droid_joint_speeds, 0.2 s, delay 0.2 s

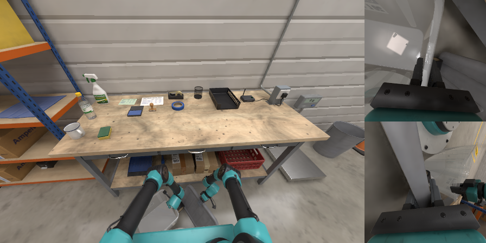R joints 28 110 57 12 43 -67, 392 -191 254, -37 63 -68, -37 58 73, 22. L joints -1 117 69 53 -39 159, 427 67 246, 31 19 -93, 54 -84 1, 14. Camera 55 -6 1510, 76 -6 -65, -8 -100 0

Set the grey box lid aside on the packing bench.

[-0.02, -0.09, 0.15, 0.03, -0.06, -0.01, 1.00, -0.03, -0.06, 0.13, -0.07, -0.04, 0.12, 1.00]
